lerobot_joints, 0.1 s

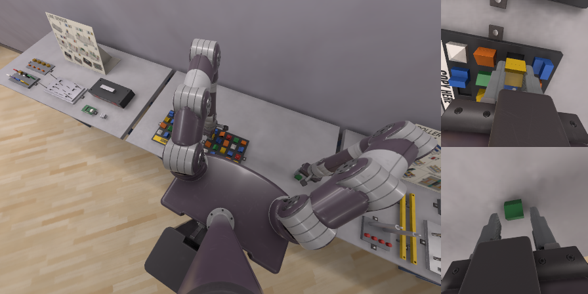R joints 24 57 22 107 1 -6 -13, 339 -310 45, 0 0 -100, -19 -98 0, 49. L joints 16 63 6 126 1 -16 77, 316 263 61, 0 1 -100, 100 7 0, 30. Torso joints 887. Base. Camera -8 26 887, 32 17 -93, 47 -88 0
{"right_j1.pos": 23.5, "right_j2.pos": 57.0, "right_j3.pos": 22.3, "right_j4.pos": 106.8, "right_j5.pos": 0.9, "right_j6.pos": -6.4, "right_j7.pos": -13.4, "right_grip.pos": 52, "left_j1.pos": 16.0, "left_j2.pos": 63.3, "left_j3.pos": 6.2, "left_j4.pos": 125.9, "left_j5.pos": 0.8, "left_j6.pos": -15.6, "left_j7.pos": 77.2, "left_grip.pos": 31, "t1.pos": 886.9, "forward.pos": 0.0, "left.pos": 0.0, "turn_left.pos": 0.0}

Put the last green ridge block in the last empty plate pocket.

{"right_j1.pos": 23.5, "right_j2.pos": 59.8, "right_j3.pos": 22.7, "right_j4.pos": 104.5, "right_j5.pos": 0.8, "right_j6.pos": -7.4, "right_j7.pos": -13.2, "right_grip.pos": 52, "left_j1.pos": 16.0, "left_j2.pos": 66.3, "left_j3.pos": 7.0, "left_j4.pos": 123.4, "left_j5.pos": 0.8, "left_j6.pos": -17.1, "left_j7.pos": 77.4, "left_grip.pos": 19, "t1.pos": 887.0, "forward.pos": 0.0, "left.pos": -0.1, "turn_left.pos": 0.0}
